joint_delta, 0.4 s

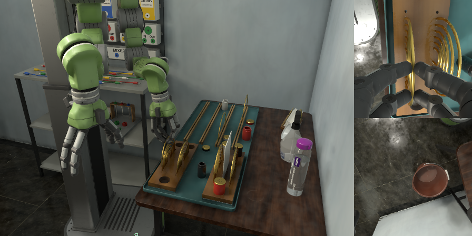R joints 70 -32 84 62 117 152 -15, 202 -536 275, 0 0 -100, 48 88 0, 126, tips 18 -74 147, 18 74 147, -18 74 147, -18 -74 147. L joints -62 8 13 83 132 120 9, 320 -186 130, 15 -4 -99, 97 -17 16, 0, tips 18 8 147, 18 -8 147, -18 -8 147, -18 8 148. Torso joints 780. Base. Camera 511 -1138 698, -14 88 -45, 99 16 -1

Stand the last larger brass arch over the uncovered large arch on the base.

Ri500500500m500500500 L501506485487518468520500t500496498i500506498m500505498r500495498 B500500500
